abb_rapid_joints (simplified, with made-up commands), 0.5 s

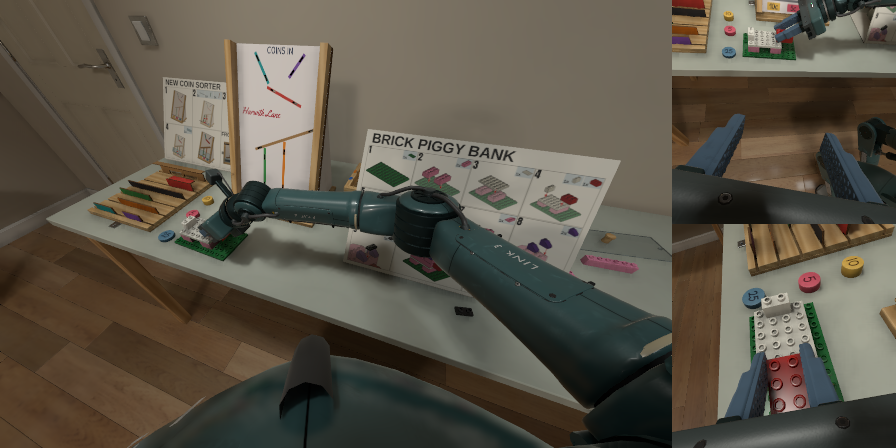R joints 77 -9 -91 61 -113 32 14, 537 263 55, 36 71 -60, 89 -45 -1, 30. L joints 54 145 -72 116 -13 63 -88, 229 471 223, 59 -49 -64, -64 -76 -1, 73. Torso joints 255. Base. Head -5 43. Camera 112 -7 438, 73 -6 -68, -9 -100 0
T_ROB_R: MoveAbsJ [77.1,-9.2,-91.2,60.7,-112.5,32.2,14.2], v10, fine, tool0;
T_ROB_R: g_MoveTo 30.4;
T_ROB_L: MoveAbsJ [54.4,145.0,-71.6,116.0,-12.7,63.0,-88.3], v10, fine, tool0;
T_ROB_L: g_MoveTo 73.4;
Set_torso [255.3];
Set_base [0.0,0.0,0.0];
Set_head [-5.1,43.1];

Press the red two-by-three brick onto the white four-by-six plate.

T_ROB_R: MoveAbsJ [76.6,-9.4,-91.4,60.2,-112.5,31.9,13.8], v10, fine, tool0;
T_ROB_R: g_MoveTo 0.0;
Set_base [0.1,0.0,0.0];
